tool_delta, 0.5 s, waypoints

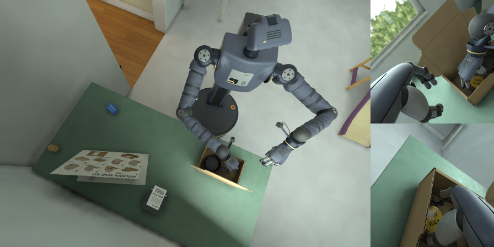R 350 1176 85, 0 100 0, 81 0 -58, 49, tips 15 13 125, 24 76 126, 6 78 125, -10 43 56, -22 42 51. L 484 960 94, -14 98 -15, 66 21 72, 39, tips 15 -20 124, 24 -74 125, 6 -74 125, -10 -41 66, -21 -40 59. Base. Camera 1981, 5 96 28, 100 -5 0

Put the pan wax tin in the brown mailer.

R499500501500500500505t500496500i500503500m500503500r500500500l500500500 L500500500500500500501t501500499i500500500m500500500r500500500l500500499 B500500500
